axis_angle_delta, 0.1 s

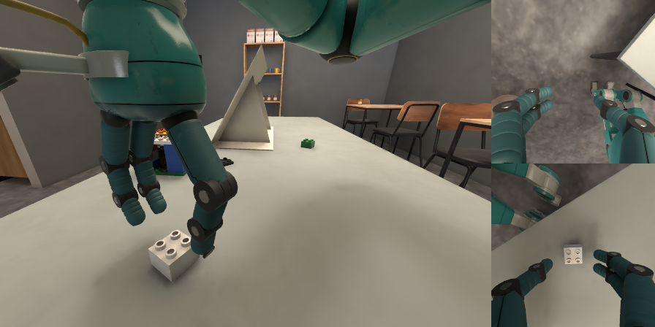R 322 -35 49, 0 0 -100, 86 52 0, 61, tips 0 -40 146, 12 38 147, -12 38 147. L 331 391 195, 0 0 -100, 0 -100 0, 60, tips 0 39 145, 12 -38 147, -12 -38 147. Base. Camera 171 -39 151, 85 -39 -35, -42 -91 0

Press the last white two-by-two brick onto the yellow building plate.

right position: 0.0 0.1 -0.5; rotation: 0.35 0.92 0.18 0.1; gripper: 5.2; thumb: 0.0 0.5 0.0; index: 0.0 -0.5 0.0; middle: 0.0 -0.5 0.0
left position: 0.0 0.0 0.0; thumb: 0.0 0.0 0.0; index: 0.0 -0.1 0.0; middle: 0.0 -0.1 0.0
base: 0.0 0.0 0.0
